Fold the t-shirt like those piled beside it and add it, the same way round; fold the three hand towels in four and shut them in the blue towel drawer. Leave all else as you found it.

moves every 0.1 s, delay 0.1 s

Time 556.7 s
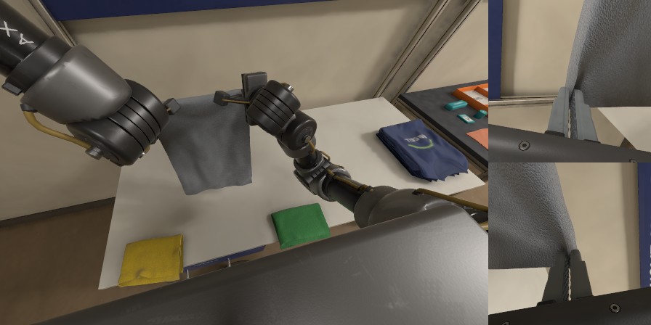C554 R500572362478543588489410542005e554613320 L436572345478542588511591459005e434485289 E486554

B464500500
B455500501
B446500500
B440500500
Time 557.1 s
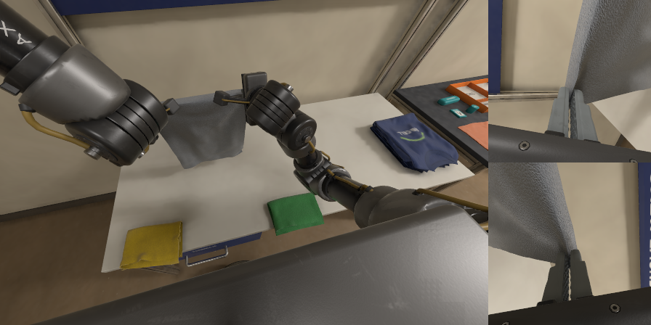C554 R499572362478543588490409541005e553613323 L436572345478542588511591459005e432485292 E486554

B436500500
B433500500
R500500499 B430500500
B430500500
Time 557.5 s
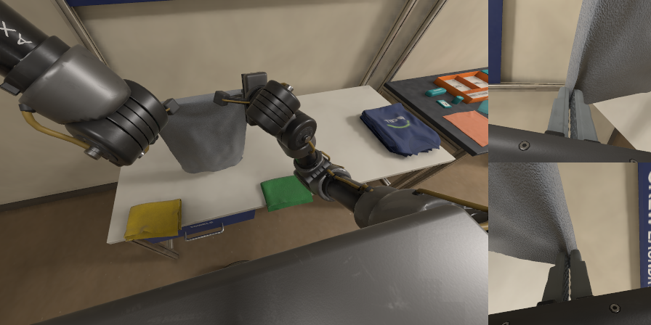C554 R500572362478543588489410541005e553613323 L436572345478542588511591459005e433485292 E486554

L501499498 B430500500
B432500500
B437500500
B442500500
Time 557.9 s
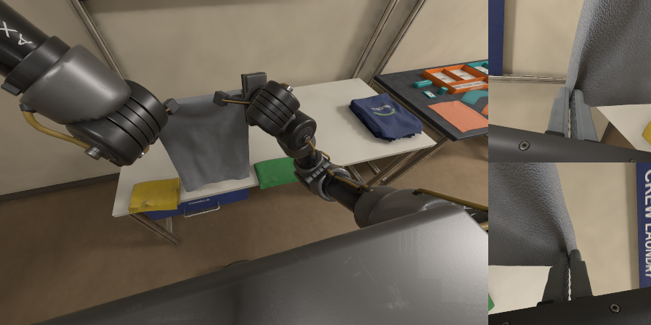C554 R499572362478542588490409541005e553613324 L436572345477542588511591460005e433485293 E486554

B450500500
B458500500
B468500499
B477500499
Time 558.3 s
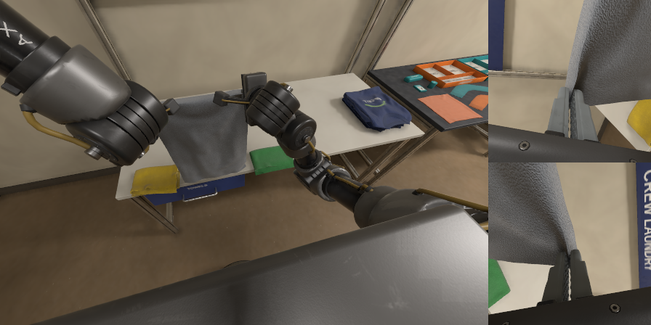C554 R499572362478542588490409541005e553613323 L436572345477542588511591460005e433485292 E486554

B488500500
hold
hold
hold
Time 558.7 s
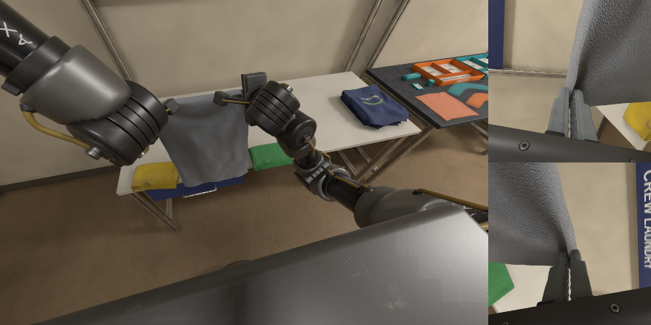C554 R499572362478542588490409541005e554613320 L436572345477542588511591460005e434485290 E486554

hold
hold
hold
hold
